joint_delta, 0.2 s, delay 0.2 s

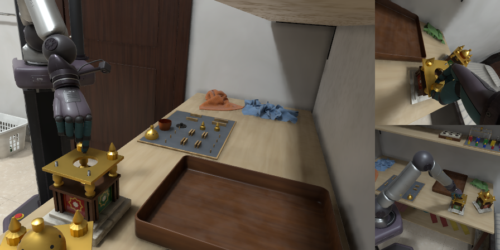R joints 14 42 18 97 -62 10 54, 641 7 169, 0 0 -100, 100 0 0, 10, tips 16 30 124, 15 64 126, 7 45 63, -10 42 57, -22 42 51. Torso joints 735. Camera 1263 -113 472, -77 52 -37, 53 84 8

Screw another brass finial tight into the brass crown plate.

R501500502500501501499502t487500500i512500500m500499504r500499503l501499503
